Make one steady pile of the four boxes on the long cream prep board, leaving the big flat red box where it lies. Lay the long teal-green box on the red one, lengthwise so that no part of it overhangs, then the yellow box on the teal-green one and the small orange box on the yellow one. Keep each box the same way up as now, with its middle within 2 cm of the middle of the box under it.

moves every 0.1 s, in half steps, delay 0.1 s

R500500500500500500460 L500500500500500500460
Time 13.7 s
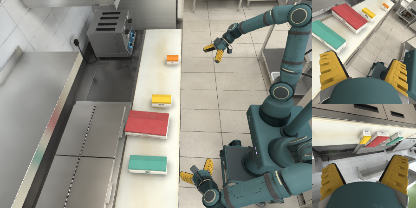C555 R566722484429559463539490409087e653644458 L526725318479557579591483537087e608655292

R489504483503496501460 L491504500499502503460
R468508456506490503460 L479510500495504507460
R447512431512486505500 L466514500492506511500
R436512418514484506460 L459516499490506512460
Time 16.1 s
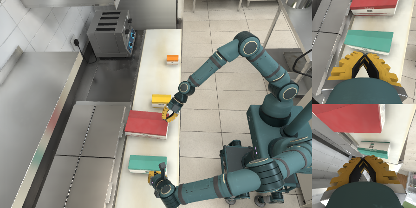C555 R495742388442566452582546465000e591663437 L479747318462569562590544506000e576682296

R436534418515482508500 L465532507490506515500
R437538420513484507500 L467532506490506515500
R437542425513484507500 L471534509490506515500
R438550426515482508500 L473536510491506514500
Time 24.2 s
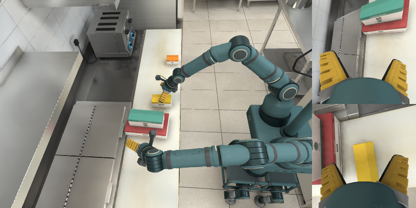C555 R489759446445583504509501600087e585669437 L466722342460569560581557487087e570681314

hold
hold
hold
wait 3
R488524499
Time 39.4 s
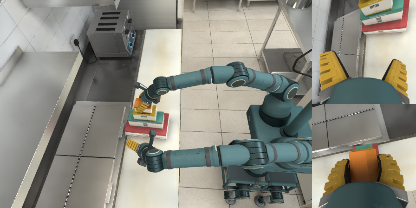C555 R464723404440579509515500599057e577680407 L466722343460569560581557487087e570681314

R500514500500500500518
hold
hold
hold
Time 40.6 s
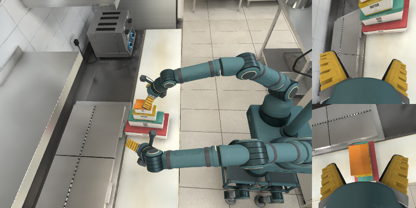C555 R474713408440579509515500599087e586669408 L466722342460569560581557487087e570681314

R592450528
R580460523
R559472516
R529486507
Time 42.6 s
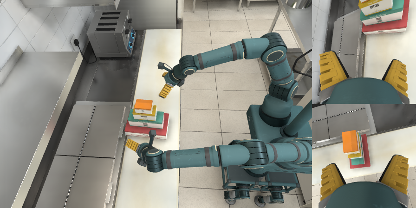C555 R494702413440579509515500599087e607650413 L466722343460569560581557487087e570681314

done
